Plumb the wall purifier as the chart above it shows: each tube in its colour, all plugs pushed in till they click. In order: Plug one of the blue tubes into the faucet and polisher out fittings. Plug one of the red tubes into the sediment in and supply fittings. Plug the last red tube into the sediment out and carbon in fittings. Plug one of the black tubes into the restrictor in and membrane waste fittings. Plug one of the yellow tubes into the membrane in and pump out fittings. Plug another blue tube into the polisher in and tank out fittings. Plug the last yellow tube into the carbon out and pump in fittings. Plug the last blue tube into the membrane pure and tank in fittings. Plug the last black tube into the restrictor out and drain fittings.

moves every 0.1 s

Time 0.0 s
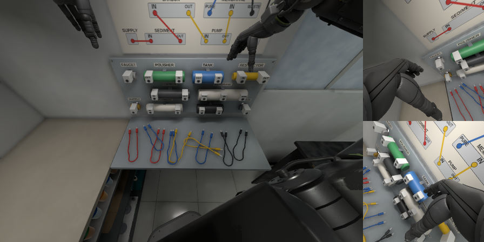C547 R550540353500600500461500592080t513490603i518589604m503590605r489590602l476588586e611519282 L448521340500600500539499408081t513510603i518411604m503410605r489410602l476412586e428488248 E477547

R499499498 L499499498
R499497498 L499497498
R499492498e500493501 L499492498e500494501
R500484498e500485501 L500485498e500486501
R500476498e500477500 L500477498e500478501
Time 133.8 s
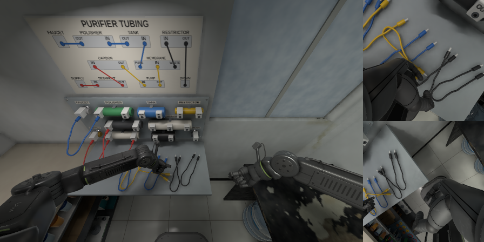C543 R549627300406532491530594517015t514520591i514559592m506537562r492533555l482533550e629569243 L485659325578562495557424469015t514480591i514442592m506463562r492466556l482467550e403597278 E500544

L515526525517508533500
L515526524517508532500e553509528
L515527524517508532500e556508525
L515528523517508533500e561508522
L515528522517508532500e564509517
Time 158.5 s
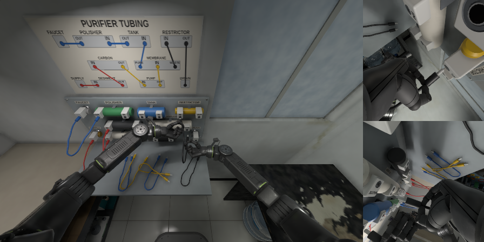C543 R507630345422445531441580492000t515530591i516544592m506538552r492536547l482535543e585617265 L504606355585450520451413493000t515470591i516455592m506462552r492463547l482465543e416606279 E500544

L499499506502500500500
L500499506
L500499505
hold
hold
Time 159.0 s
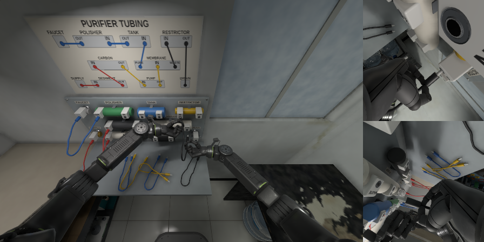C543 R507630345422445531441580492000t515530591i516544592m506538552r492536547l482535543e585617265 L504606357585450519451413491000t515470591i516455592m506462552r492463547l482465543e417606281 E500544

Lt502482488i504518487
Lt503479486i505520484
Lt504477483i506522481
L499500500499500500500t505473479i507525477
L496500500495499500500t505472476i507526474
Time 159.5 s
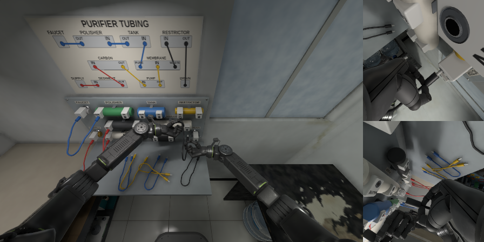C543 R507630345422445531441580492000t515530591i516544592m506538552r492536547l482535543e585617265 L504606358585450519451413491000t515469590i516455592m506462552r492463547l482465543e418606281 E500544

L493500501490499501500
L493500504487497503500
L495499507486495506500
L498499510488490509500
L499499511490488510500
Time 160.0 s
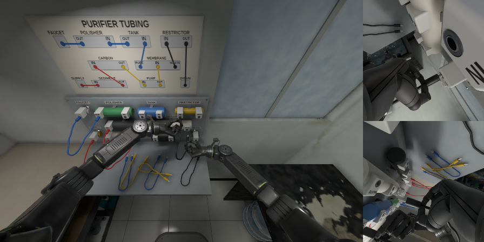C543 R507630345422445531441580492000t515530591i516544592m506538552r492536547l482535543e585617266 L502606360586459530456410503000t515468590i516454591m506462552r492463547l482465543e414602283 E500544

L499499511495492502500
L497499513499498495500
L497500514500501497500e507500505
L498500512500502503500
L498501511500500501500
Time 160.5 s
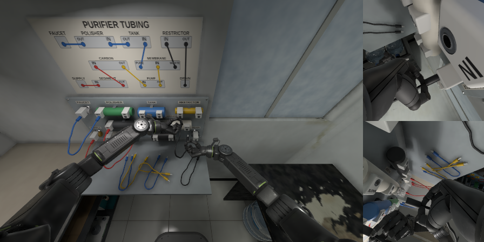C543 R507630346422445531441580492000t515530591i516544592m506538552r492536547l482535543e584617267 L502606363585461536457410504000t514467590i516454591m506462552r492463547l482465543e413599286 E500544

L498502511500500495500
L498502512500499493500
Lt505474478
L498502511
hold
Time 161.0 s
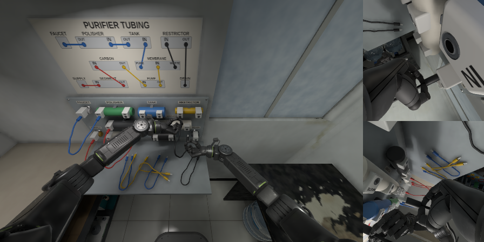C543 R507629346422445531441580492000t515530591i516544592m506538552r492536547l482535543e584617268 L502606364583457535453412503000t514467589i516453591m506462552r492463547l482465543e414601286 E500544

hold
R500502512 L499501505500500499500t506475479i507527478r499501500
R500502519 L498501498t504481487i505521485m500500503r500502502l500500501
R499501524 L490506490t501496497i501504496m500502506r500501503l501502505
R499501521 L479510480t500510501i499490500m500501506r500502507l500501504
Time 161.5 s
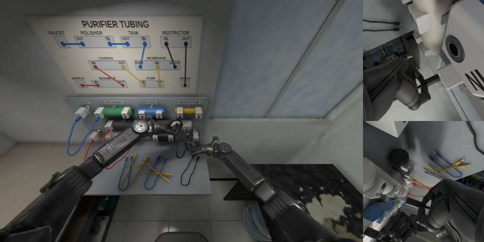C543 R507630349422445531440580492000t515530591i516544592m506538552r492536547l482535543e582616269 L502606361583457536453412503000t514468590i516454591m506463555r492465548l482466544e413602283 E500544

R499499512 L470512464501502503500t500513501i499487500r500501504l500501505
R499498503 L465509452504505507500t499513502i498487502m500500502
L462502454508510515500t500506500i499495501m500500504r500500502l501501502
L460497464511514522500t500501499
L459494473513517527500t500499499l500500501
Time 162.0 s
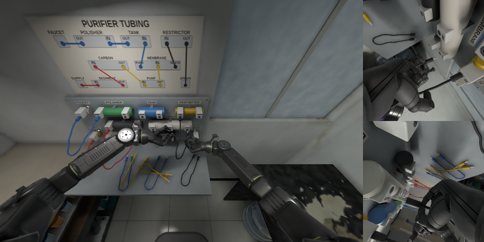C543 R507630352422445531441580492000t515530591i516544592m506538552r492536547l482535543e581616271 L490609347589464529462408501015t514480591i514441592m506464561r492466554l482467549e398598272 E500544

L458492478514518529500r500500502l500500501
L457491478515519530500r500500501
L457490477516519530500
L458490476516519531500
L459489477515519531500
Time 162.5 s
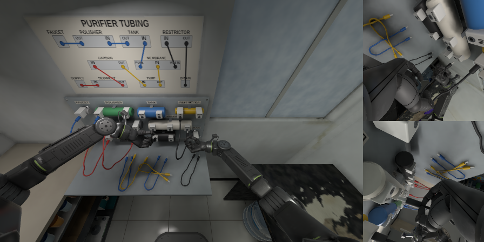C543 R507630352422445531441580492000t515530591i516544592m506538552r492536547l482535543e581616271 L472607335600504499504401484014t514479590i514441592m506464562r492466555l482467550e387583268 E500544

R501499499 L459489478515519531500
L460490478515519531500
L460490477515518530500e485471487
L461490476515518530500e486467487
L465491479513516527500e488468488
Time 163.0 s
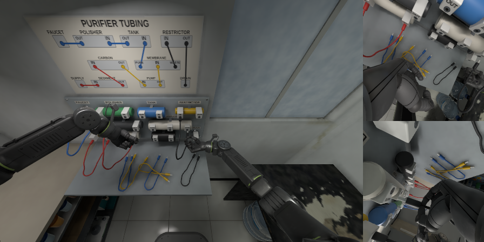C543 R507630352422445531441580492000t515530591i516544592m506538552r492536547l482535543e581616271 L456605327588543481533414461014t514479590i514441592m506464562r492466555l482467550e380570263 E500544

L472493482511514523500e491473490
L482495488507509515500e494484492
hold
hold
hold
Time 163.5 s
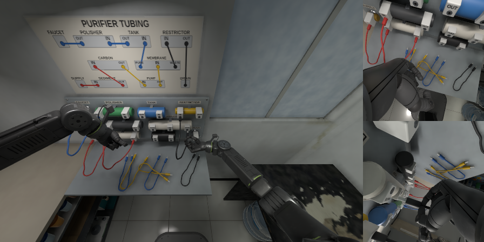C543 R507630352422445531441580492000t515530591i516544592m506538552r492536547l482535543e581616271 L446604321572565476546430446014t514479590i514441592m506464562r492466555l482467550e377563260 E500544

hold
R500500503496499499500
R499501506492498499500
R499501508491498499500
R499501508
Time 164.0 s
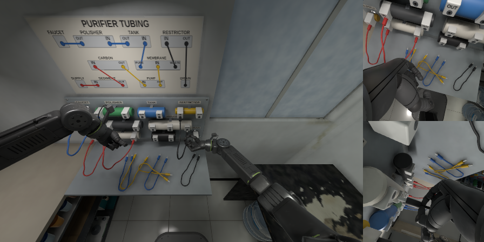C543 R507630355421449534442580485000t515530591i516544592m506538552r492536547l482535543e580614273 L446604321571566475546430446014t514479590i514441592m506464562r492466555l482467550e377563260 E500544

R500500507
R501499506
R501499506
R501499505
hold
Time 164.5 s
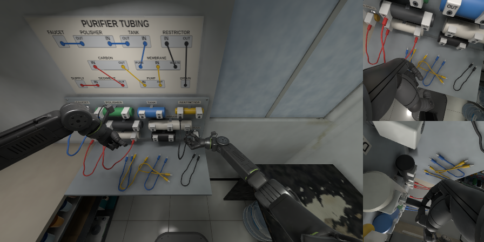C543 R507631357421449534442580484000t515530591i516544592m506538552r492536547l482535543e578613276 L446604321571566475546430446014t514479590i514441592m506464562r492466555l482467550e377563260 E500544

R501499502
Rt502518488i503483487
R501499501499500500500t503521486i505481485
Rt503523483i505479481
Rt504525481i506477479
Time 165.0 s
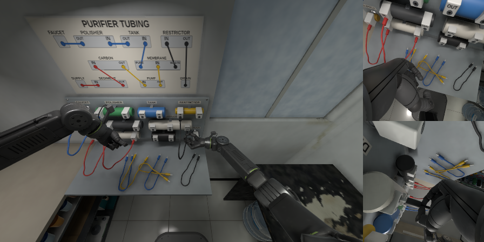C543 R507631358421450535442580483000t515530590i516544591m506538552r492536547l482535543e578613277 L446604322571566475546430446014t514479590i514441592m506464562r492466555l482467550e378563261 E500544

Rt505527478i507475476
Rt505528477i507475475
R502500501500501500500
R504499501499502500500i507474475
R505499503498503498500
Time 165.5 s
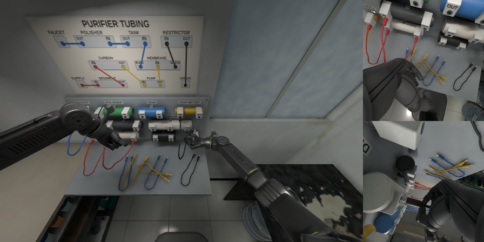C543 R507630358421450536442580483000t515532590i516545591m506538552r492536547l482535543e579613277 L446604322571566475546430446014t514479590i514441592m506464562r492466555l482467550e378563261 E500544

R505499506498504495500
R504500509497505491500
R503499512496506489500
R502499512497505493500
R503499514499503502500
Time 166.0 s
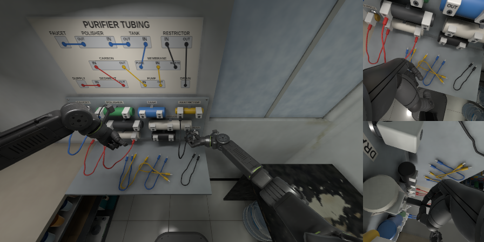C543 R507631361419459542449585483000t514533590i516547591m506538552r492536547l482535543e582611279 L446604322571566476546430445014t514479590i514441592m506464562r492466555l482467550e378564262 E500544

R503500514500500504500
R503500514500500499500
R503501514t506524479
R502502514500501502500
R501503511500500507500
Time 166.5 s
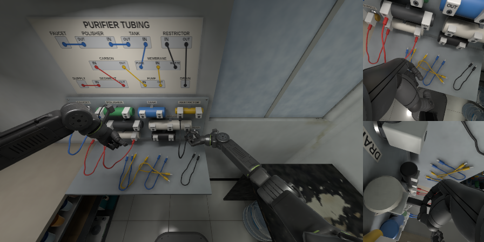C543 R507630363420458542447583483000t514534589i516547590m506538552r492536547l482535543e580611280 L446604322571566476546430445014t514479590i514441592m506464562r492466555l482467550e377564263 E500544

Ri507472477
hold
R501502511
hold
hold
R501501504t505522483i506474480m500500501r500500501l500500501 L506516506504507500500
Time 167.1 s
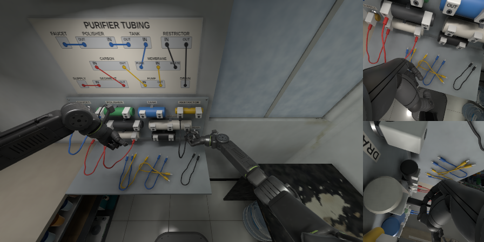C543 R508630364422454542444581483000t514534589i516547590m506538552r492536547l482535543e578612281 L446604323571566476546430445014t514479590i514441592m506464562r492466555l482467550e378564263 E500544

R502501498t503511493i503487492m500499504r500498502l501499502 L511532507509514500500
R509506491t501494501i500504500m499499507r500499505l501499504 L517548507514522501500
R517511483t500487501i498512501m499500506r500499507l501498506 L520555505518526501500
R524515468t501486502i498514501m500500503r500499506e524506474 L522558501520528501500
R527515455502498499500t500490501i498509501m500500502 L523559499521528501500
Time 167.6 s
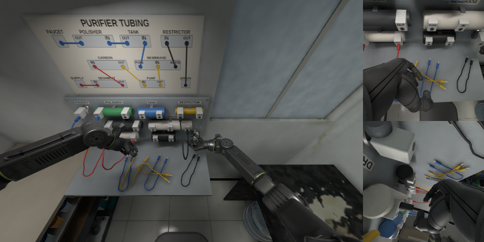C544 R513634355422455543444581483014t514521591i514558591m505537559r492534554l483533549e584614272 L453624322562572468524444421014t514479590i514441592m506464562r492466555l482467550e379570261 E500544

R531516449505493493500t500497500i500502500m500499503r500500502l500500501 L523560498521529501500
R534518451509487486500 L522562500521529501500
R537520454512482480500t500501500 L521563502521529501500
R538521456513480478500t500501500 L522563503521529501500e518530512
R539521456514479477500 L522562502521529501500e520529513
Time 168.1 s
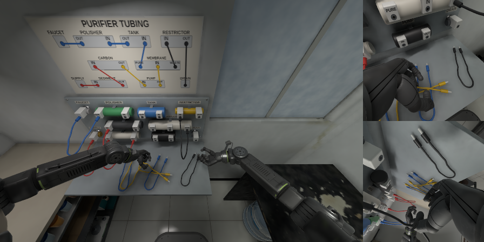C543 R526642336407469521466593486015t514520591i514559591m505536562r492534556l482533550e598610262 L461649324548582467488469406014t514479590i514441592m506464562r492466555l482467550e385582265 E500544

R538519456514480478500 L522562501521528501500e523529514
R533517460512482480500 L521562500521528501500
R526513468510485483500 L521561500521528501500
R517508479506490489500 L518554501519525502500
L514544502516520502500
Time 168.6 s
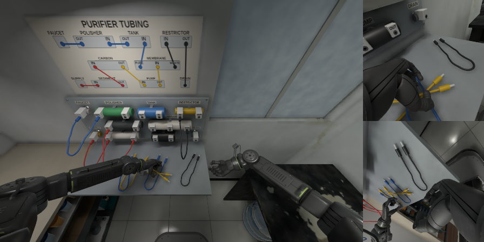C543 R537649322400491498491600496014t514520590i514559591m505536562r492534556l482533550e609603257 L469674325536590475452495413014t514479590i514441592m506464562r492466555l482467550e395593272 E500544

L508528501510512501500
L504514500
L501505499502502500500
hold
hold
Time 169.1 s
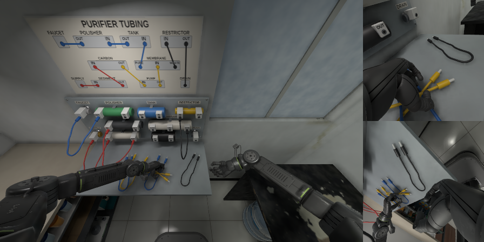C543 R537649321400492497492600496014t514520590i514559591m505536562r492534556l482533550e609602257 L471679325533592478445500417014t514479590i514441592m506464562r492466555l482467550e399597274 E500544

hold
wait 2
L509502492503501504500
R500500499 L518505485505501508500
L526507480508502511500
L528507480509500512500
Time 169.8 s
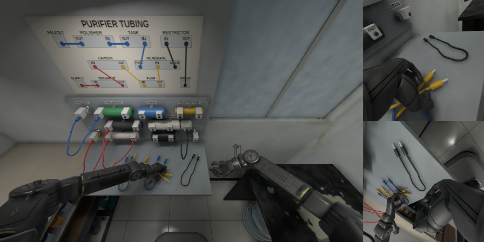C543 R537649321400492497492600496014t514520590i514559591m505536562r492534556l482533550e609602256 L475681321527594481444499417014t514479590i514441592m506464562r492466555l482467550e400600271 E500544

L524508483509500511500
L518510487507499509500
L511512491
L507513494
L501510498
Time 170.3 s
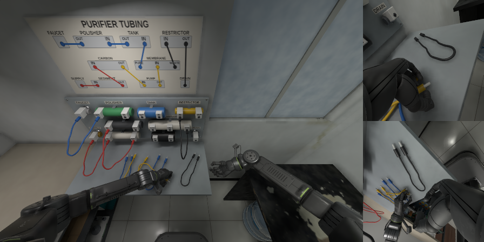C543 R537649321400492497492600496014t514520590i514559591m505536562r492534556l482533550e609602257 L482685317516598489444500417014t514479590i514441592m506464562r492466555l482467550e406610265 E500544

L496505500
L491502498
L489500493e491495498
L488500488
L488499486
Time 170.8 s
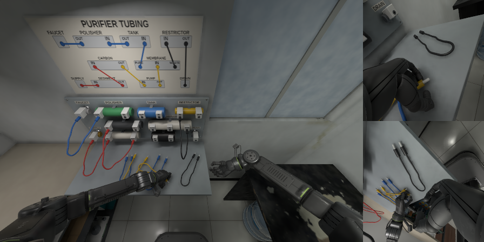C543 R537649321400492497492600496014t514520590i514559591m505536562r492534556l482533550e609602257 L479687315516598489444500417014t514479590i514441592m506464562r492466555l482467550e404609264 E500544

L488500485m499500500
L490500486
hold
L497500496
L499499502m501500500
